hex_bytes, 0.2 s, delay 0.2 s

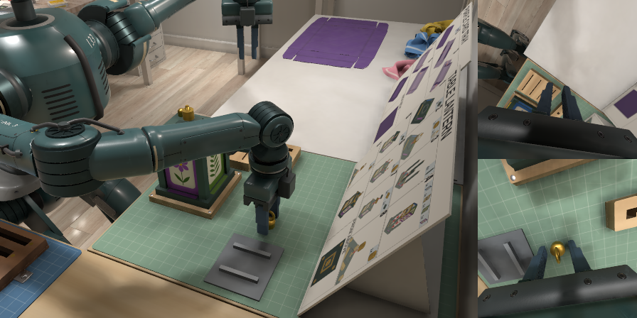R 38 549 582, 0 100 0, 45 0 89, 40. L 9 359 949, 0 100 0, 100 0 1, 18. Base. Camera 563, -2 57 82, 100 3 0

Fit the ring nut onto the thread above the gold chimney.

800800800800800800D93800800800800800800D67800800800
